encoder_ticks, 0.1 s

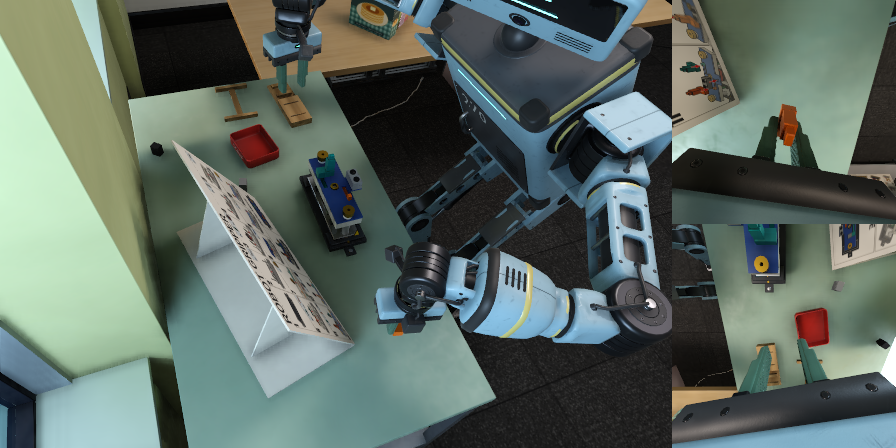R joints 139 42 -87 97 -76 102 140, 519 -217 223, 0 0 -100, 99 12 0, 37. L joints 118 56 -85 99 88 -92 -67, 534 324 70, 0 0 -100, -94 34 0, 17. Torso joints 329. Base. Camera 857 549 874, -32 -49 -81, -89 44 9
3630,2526,1056,3156,1187,3209,3645,37,3388,2683,1087,3172,3048,999,1282,17,329,0,0,2048

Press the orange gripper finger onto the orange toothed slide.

3629,2526,1056,3156,1187,3209,3645,37,3394,2682,1091,3170,3053,989,1282,9,329,0,0,2048
